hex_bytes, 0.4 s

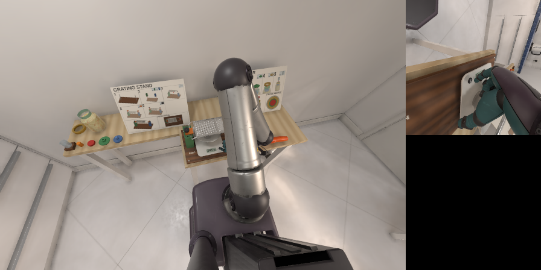R 146 706 391, -25 68 69, -75 32 -58, 59, tips 15 -3 125, 15 97 125, 6 43 74, -10 40 66, -22 40 59. Base. Camera 778, 0 84 53, 100 0 0

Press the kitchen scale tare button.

8167F08477D68588CB641800800800800800800800800800800800800800800800800800800
